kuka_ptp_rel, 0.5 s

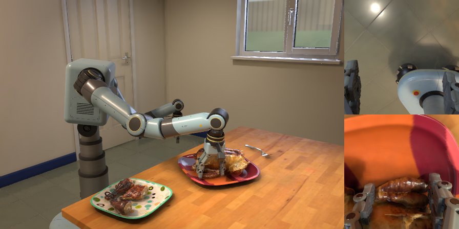R joints 61 38 47 30 -113 -118, 550 -564 772, -7 16 -99, -99 -9 6, 73. L joints 27 0 93 0 -115 0, 492 242 632, -5 0 -100, 0 -100 0, 104. Torso joints 282. Camera 322 -1674 1303, 7 96 -25, 100 -8 -2

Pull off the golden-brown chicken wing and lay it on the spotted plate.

R: PTP_REL {A1 3.58, A2 1.42, A3 -5.41, A4 -2.02, A5 1.08, A6 -3.79}
R: GRIP(68.4)
